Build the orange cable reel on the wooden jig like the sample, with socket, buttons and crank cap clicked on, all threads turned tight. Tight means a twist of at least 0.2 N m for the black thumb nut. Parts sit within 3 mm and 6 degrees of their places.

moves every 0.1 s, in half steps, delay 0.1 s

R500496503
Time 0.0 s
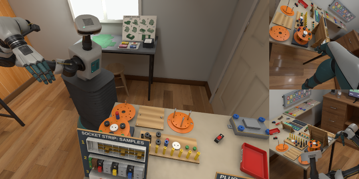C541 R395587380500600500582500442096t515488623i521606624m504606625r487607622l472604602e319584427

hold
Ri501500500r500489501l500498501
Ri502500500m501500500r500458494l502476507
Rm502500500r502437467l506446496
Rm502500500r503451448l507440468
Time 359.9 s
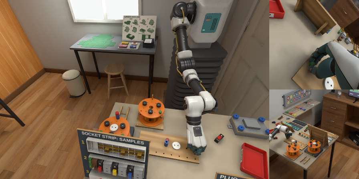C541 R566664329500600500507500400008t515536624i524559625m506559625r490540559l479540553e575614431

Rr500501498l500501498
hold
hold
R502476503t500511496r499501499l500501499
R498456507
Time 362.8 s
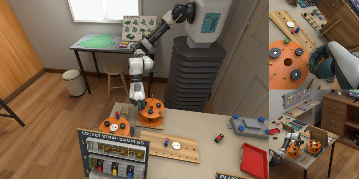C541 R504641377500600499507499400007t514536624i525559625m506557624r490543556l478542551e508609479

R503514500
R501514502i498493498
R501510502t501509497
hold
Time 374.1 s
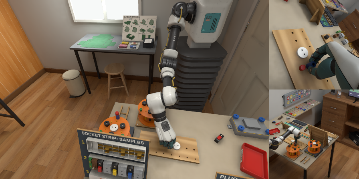C541 R533661336500600500541500409011t515534624i524559625m507561625r491540562l479539557e548611432

R501478502r500500497l500500498
R501458504500498500500m499495498r500500497l500500498
R499442521500496500500l500501498
R496434538500492500500
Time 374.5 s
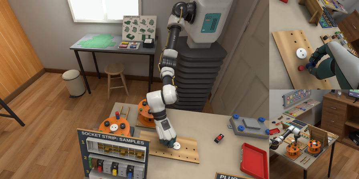C541 R533656336500600500542500409011t515534624i524559625m506561625r491540559l479540554e547612433

R494436555500480500500t501509497i499495498r499501498l500501498
R491438567500468500500t501511497m500494498
R489440578500462500500l500501499
R487440585502462499500r500502499l500501499
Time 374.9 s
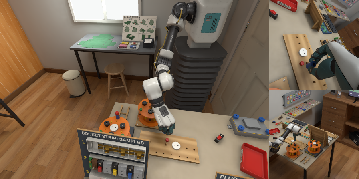C541 R531643349500600499556499417011t515534624i524559625m506560625r490540557l478541552e537615442

R486444591502462499500
R486448594502462499500
R484452598502462499500
R483458601502462499500
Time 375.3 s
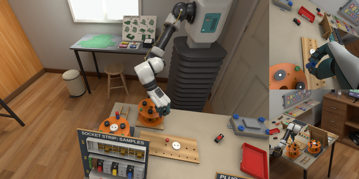C541 R527632368500600499577500436011t515534624i524559625m506560625r490542556l478542551e519612456

R485464602502462499500
R487470598500462497500
R488480587500464497500
R490492573502470499500
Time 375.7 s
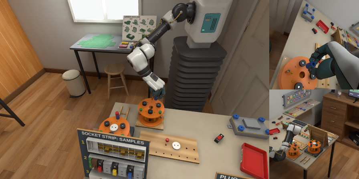C541 R523626388500600499591500459011t515534624i524559625m506560625r490542556l478542551e499597474

R495510549502482499500
R497524530
R500520513
hold
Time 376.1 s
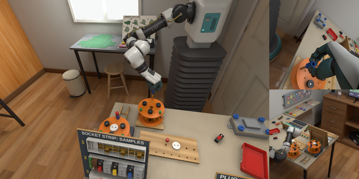C541 R522629398500600500595500470011t515534624i524559625m506560625r490542556l478542551e494589481

hold
hold
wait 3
R503498498
hold
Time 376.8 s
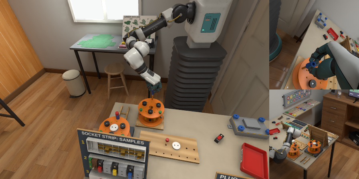C541 R522629398500600500595500470011t515534624i524559625m506560625r490542556l478542551e494589481

hold
hold
R503500500
R503502500
R503504500
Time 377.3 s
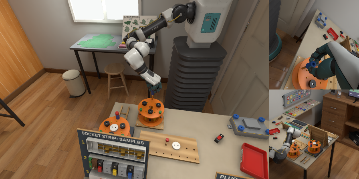C541 R522630398500600500595500470011t515534624i524559625m506560625r490542556l478542551e495590481

R500504500
R500506500
R503506500t500511496m500494497r500501500
R503508500
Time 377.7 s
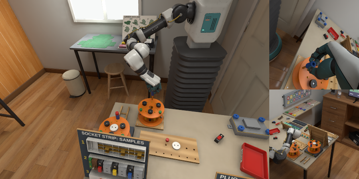C541 R522632398500600500595500470011t515534624i524559625m506560625r490542556l478542551e495591481

R503506500
hold
R503500500
hold
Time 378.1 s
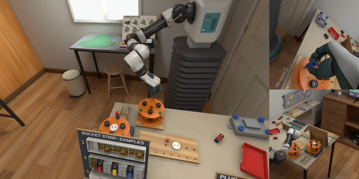C541 R522633398500600500595500470011t515534624i524559625m506560625r490543556l478542551e496593481

hold
hold
R501516502
R500536503
R502538503
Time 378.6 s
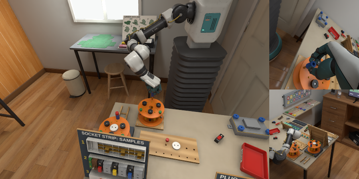C541 R522636398500600500595500469011t515534624i524559625m506560625r490543556l478542551e497595481

R504528502
R503514500
hold
hold
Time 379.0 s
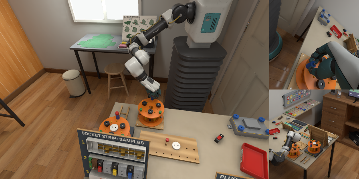C541 R522641398500600500595500470011t514534624i524559625m506560625r490543556l478542551e499598481

hold
Rt501506499i500498500m500497499
R501494502t501500500i500499500m500499500
Rt500498500i500502500m500502500
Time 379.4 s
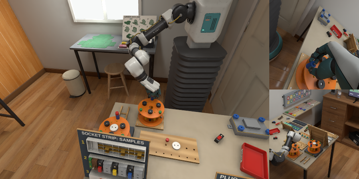C541 R521641398500600500595500470012t515533624i524559625m506561625r490543556l478542551e499598481

R503496500t500496500i500504500m500504500
hold
Ri500503500r500500501l500500501
R503492500t500495500i500506500m500504500r500498503l500499504
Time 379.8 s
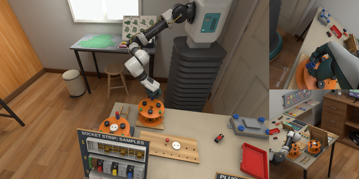C541 R522641398500600500595500470019t515530624i524563625m506565625r490543556l478542551e499598481

R502476499m500504500r500497504l500499503
R502458493r500497504l501498505
R507454477500508500500r500499506l500500503
R513460460500518500500l500500503
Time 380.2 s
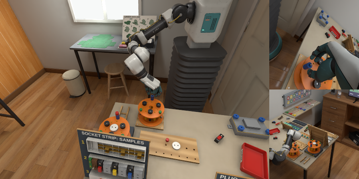C541 R522634396500600500595500467028t514525624i524568625m506569625r490539562l478540556e498596479

R515474454500526500500l500500502
R515486451500534500500r500500502
R514494446500538500500r500500501
R515498441498538501500l501500501
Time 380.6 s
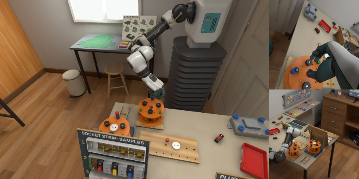C541 R525631385501600500584500446028t514525624i524568625m506569625r490540566l478540558e505604472

R517504439498536501500
R517510439501536502500l500499501
R518516441501538502500l500499501
R516522445498538501500
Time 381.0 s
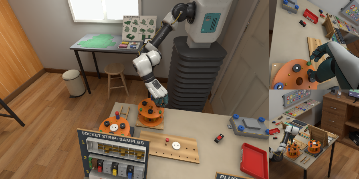C541 R528634372501600501567500426028t514525624i524568625m506569625r490540566l479539560e519614461

R514526449498538501500
R512530453500538503500
R513534455500538503500
R515538456498538501500
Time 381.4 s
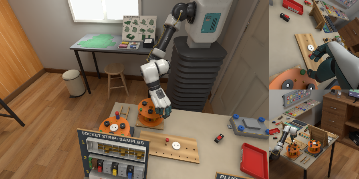C541 R531640362500600501543500410028t514525624i524568625m506569625r490540566l479539560e534621454

R513542458498536501500
R511544459500536503500
R511544459500538503500
R511542462500538503500
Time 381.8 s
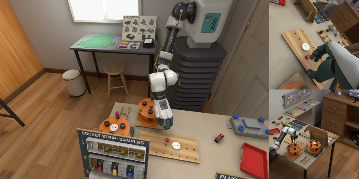C541 R533650352501600501517501401028t514525624i524568625m506569625r490540566l479539560e547623449

R509536466498538501500
R508532471498536501500
R506526475500530503500
R507520480500520503500
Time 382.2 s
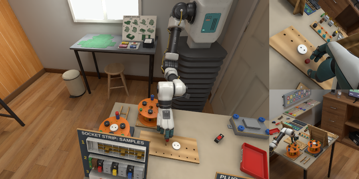C541 R535657345500600501491501400028t514525624i524568625m506569625r490540566l479539560e557623445

R507518482498510501500
R506516485
R504508492
hold
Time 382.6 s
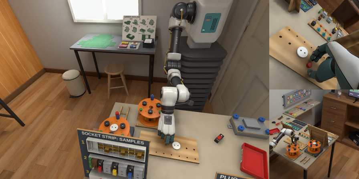C541 R536661342500600500487500401028t514525624i524568625m506569625r490540566l479539560e559622442

hold
R501496502
R501498502t501505500i500495500m500495500
R501506502500502500500
R500512503i500495500m500495500
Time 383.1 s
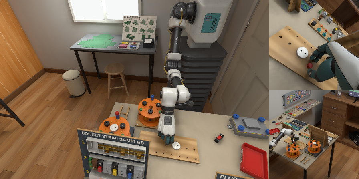C541 R536662342500600500486500401021t515529624i524565625m506565625r490540566l479539560e559622442

R501514502t500504500i500495500m500495500
R502512503i500495500m500496500
R502510503t500504500i500495500m500497501
Rt500504500i500495500m500497501
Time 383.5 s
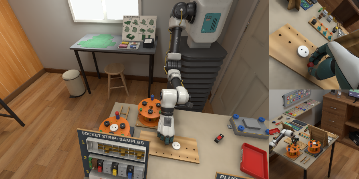C541 R535664342500600499486499401011t515532624i524559626m506557624r490540566l479539560e559622442

Rt500501500i499499500m500502501
Rt500506498i499498499m500501500r500501499l500500499
Rt501510497i499496498m500499499r500500497l501500497
Rt501512496i499495498
Ri499493498m500497499r500500497l501501497
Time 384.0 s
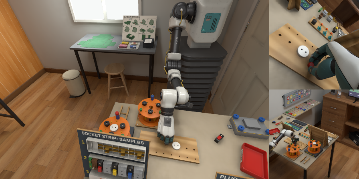C541 R535664342500600499486499401008t515534624i524558625m506556624r490540563l479539557e559622442

Rr500500497l501500497
R504502502r500500497l500500498
R502486503r500500497l500500498
R503466508
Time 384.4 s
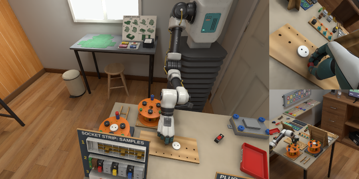C541 R536663342500600500486500401007t515535624i524558626m506556624r491540560l479539554e559622442

R497442522500502500500t501506499i499495498m500498499r500501498l500501498
R493428540500506500500t501505499
R489424561500514500500r499501499l500501499
R485426576500520500500r499502500
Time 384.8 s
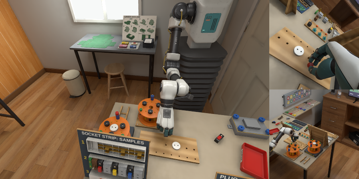C541 R534650349500600500481500402007t514534624i524557625m506556624r490541558l479540553e557625447

R483430586500522500500t502506498l500500501
R481434590502522499500r500501501
R480442593503520500500r500500501
R480448596503520500500
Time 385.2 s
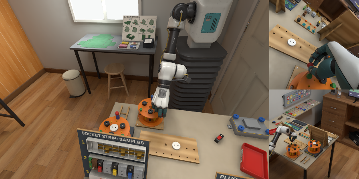C541 R529637368500600499466499406007t515534624i524557625m506555624r490542559l478540553e551629458

R479454601502520499500t502506499
R479460601502520499500
R479470601501522502500
R482482592501520502500
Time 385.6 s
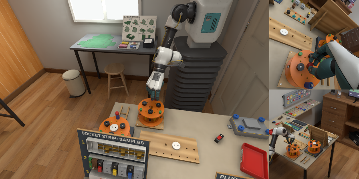C541 R524629389500600499452499412007t515534624i524557625m506555624r490542559l478540553e538629475

R488506564502512499500
R495524534
R500520513t501507498
hold
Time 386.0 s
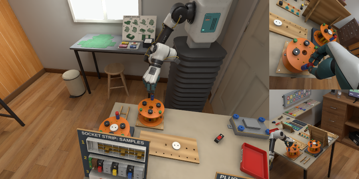C541 R522632398500600500447500415007t515534624i524557625m506555624r490542559l478540553e529626488

Rr500500499
R503498498t502507498
Rl500501499
hold
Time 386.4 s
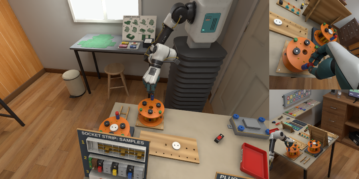C541 R522632398500600500447500415007t515534624i524557625m506555624r490542558l478541553e529626488

R502500499
R499502496
R499504496
R502506496
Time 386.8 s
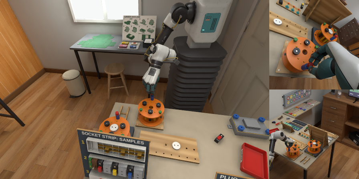C541 R521633398500600500447500415007t515534624i524557625m506555624r490542558l478541553e529625488

R503506498
R504506499
R503506500
R503508500
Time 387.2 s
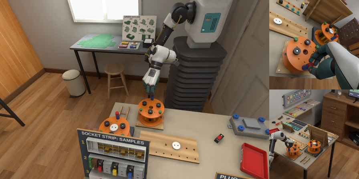C541 R521635398500600500447500415007t515534624i524557625m506555624r490542558l478541553e530626488

R502506499
hold
hold
R502500499t501505499i499496499
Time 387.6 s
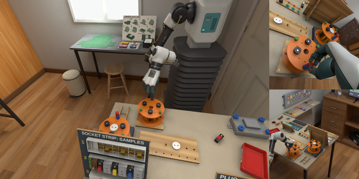C541 R521636398500600500447500415007t515534624i524557625m506555624r490542558l478541553e530626489

R502498499t500502500i500499500m500499500
R502496499t500499500i500501500m500501500
R503494498t500497500i500503500m500504500
R500490493t500495500i500505500m500506500
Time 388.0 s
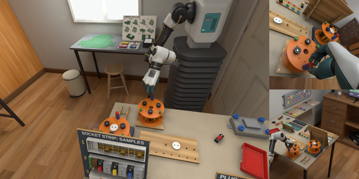C541 R521635398500600500447500415010t515532624i525559625m506556624r490542558l478541553e530626488

R496484488t500493500i500508500m500509501r500500502l501498502
R491488479t500496500i499506500m500507501r500500504l500499504
R489494476m500505501
R495502484r500500503l500500503
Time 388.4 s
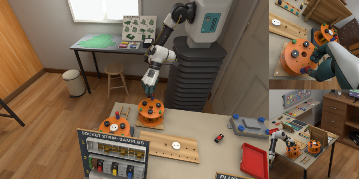C541 R519634394500600500447500415024t515527624i524566626m506566625r490542562l478540556e529626484

R501506494
R503512500r500500502l500500502
R503518500
R503524500l501500501
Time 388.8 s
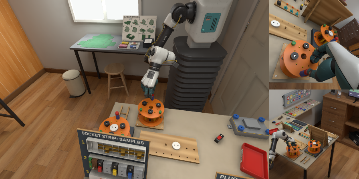C541 R519634393500600500447500415025t515527624i524567626m506566625r490542564l478540558e529626484

R500530500r500499501
R500532500l501499501
R500536500501502502500r500499501
R499538498r500499501
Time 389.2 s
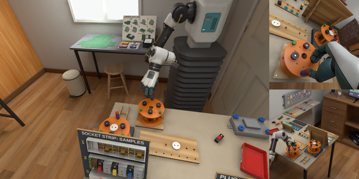C541 R519634393500600499447500415025t514527624i524567626m506566625r490541565l479539559e530626484

R499540498
hold
R498540501t502500502
Rt503500502
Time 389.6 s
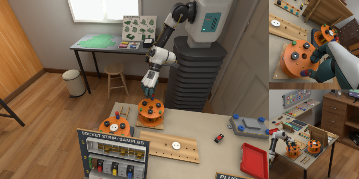C541 R519634393500600500447500415025t514526624i524567626m506566625r490540566l479539560e530626483

hold
R498538501
R500528503t503501501
R500516503t503501501
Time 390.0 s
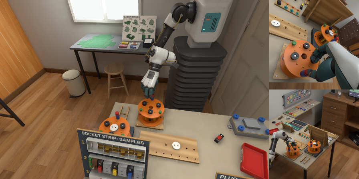C541 R519634393500600501447501415025t515527625i524567626m506566625r490540566l479539560e530626483

R501504502
R502494503
R512492513
R520494523
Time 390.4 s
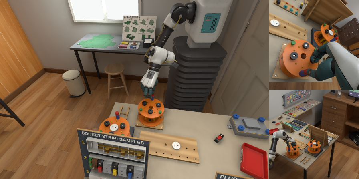C541 R519634394500600501447501415025t517527625i524567626m506566625r490540566l479539560e529626484

R520498523t499500499
R513502518t498500499
R508510507
R503514500
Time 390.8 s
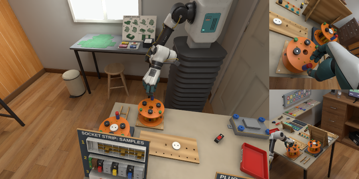C541 R522635398500600500447500415025t515527624i524567626m506566625r490540566l479539560e532627488

R502514499
R503510500
hold
hold
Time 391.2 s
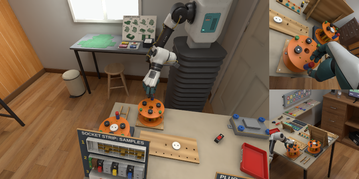C541 R522637398500600500447500415025t515527624i524567626m506566625r490540566l479539560e533628489

hold
R503500498t500505500i500494500m500496500
hold
R502500499t500505500i500494500m500495500
Rt500504500i500494500m500495500
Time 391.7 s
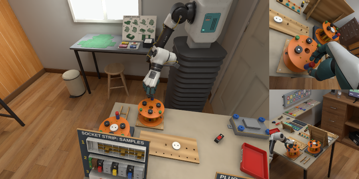C541 R522638398500600500447500415016t515531624i524561626m506563625r490540566l479539560e533628489

Rt500504500i500494500m500495500
Rt500499500m500495500
Ri500499499m500495500
Rt500505499i499496499m500499500
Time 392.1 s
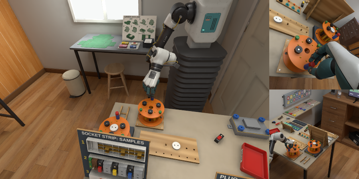C541 R521638398500600500447500415011t515531625i524558626m506557626r490540566l479539560e533628489

R503494500t500511497i499495498m500499498r500500499l500500499
R503492500t500512497i499494498m500499498r500500497l500500497
R504490499t500510497m500497498l501500497
R504490499t501510497i498493498r500500497
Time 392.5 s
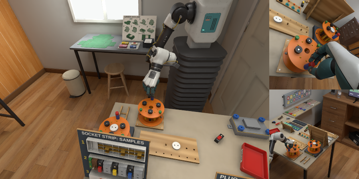C541 R522637398500600500447500415009t515534624i525558626m506558625r490540563l479539557e533628489

Rt501511497i498492497m500496498r500500497l501501497
Rt501512497i498491497m500495498
Rr500500497l500500498
R503494500r500501497l500500498
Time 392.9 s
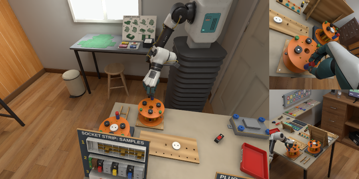C541 R522637398500600500447500415009t515535625i525558626m506558625r490540560l479540554e533628489

Rt501509497i498493498m500496498r500500498
R503496500t500503499i499498499m500499499r500500501l501500500
R503498500t500499500i500501500m500501500l500500501
Rt500497500i500503500m500503500
